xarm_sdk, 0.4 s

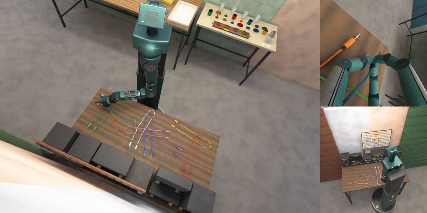R 115 -379 72, -50 -60 -63, -87 31 39, 9, tips 0 -11 151, 12 7 152, -13 7 152. Base. Camera 804 85 1374, -48 3 -88, -14 98 11
arm.set_servo_cartesian([115.5, -378.8, 71.9, 148.3, -42.3, -87.2])
arm.set_gripper_position(54)
arm.move_thumb(0.0, -10.9, 150.9)
arm.move_index(11.8, 6.8, 151.8)
arm.move_middle(-12.6, 7.3, 151.7)
base.move(0.0, 0.0, 0.0)

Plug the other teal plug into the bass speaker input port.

arm.set_servo_cartesian([143.0, -368.9, 142.8, 145.9, -44.1, -73.5])
arm.set_gripper_position(0)
arm.move_thumb(0.0, 2.8, 143.3)
arm.move_index(-10.2, -6.0, 136.5)
arm.move_middle(9.0, -5.8, 136.6)
base.move(0.1, 0.0, 0.0)
